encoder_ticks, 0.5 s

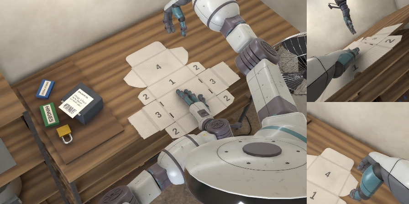R joints 74 45 -39 46 62 -90 -1, 764 -593 969, -51 19 -84, 84 -7 -53, 74, tips 22 11 153, 30 106 154, 6 106 155. L joints 52 -9 -92 89 -14 -87 81, 445 -405 814, 27 -7 -96, -93 25 -28, 35, tips 72 -128 92, 38 -177 120, 7 -190 125. Torso joints 539. Base. Camera 26 310 2158, 37 -40 -84, -68 -74 5
2885,2564,1608,2567,2757,1025,2038,74,22,11,153,30,106,154,6,106,155,2635,1945,1000,3064,1888,1059,2966,35,72,-128,92,38,-177,120,7,-190,125,539,0,0,2048

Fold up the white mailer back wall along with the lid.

2886,2563,1607,2563,2756,1026,2037,74,22,10,153,30,106,154,6,106,154,2696,1929,1029,3162,1980,989,2897,34,72,-128,92,38,-177,120,7,-188,126,539,0,0,2048
